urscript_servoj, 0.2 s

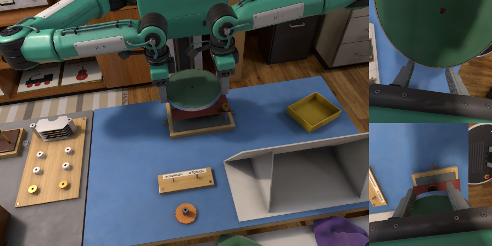R joints 94 36 -85 120 96 -96 -7, 466 -110 159, 0 -2 -100, -100 -2 0, 60. L joints 105 31 -96 118 101 -86 -2, 462 76 157, 0 2 -100, -100 -3 0, 60. Torso joints 589. Base. Camera 1145 -76 784, -65 2 -76, 11 99 -7
servoj([1.6409, 0.6319, -1.4777, 2.0927, 1.6797, -1.6777, -0.1239]) # right
rq_move(115) # right
servoj([1.8239, 0.5383, -1.6824, 2.0668, 1.7617, -1.5087, -0.0335]) # left
rq_move(115) # left
set_torso([0.589])
set_base([0.000, 0.000, 0.0000])

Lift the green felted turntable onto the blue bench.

servoj([1.6549, 0.6665, -1.4511, 2.1013, 1.7112, -1.6832, -0.1459]) # right
servoj([1.8422, 0.4947, -1.6574, 2.0411, 1.7914, -1.5056, -0.0182]) # left
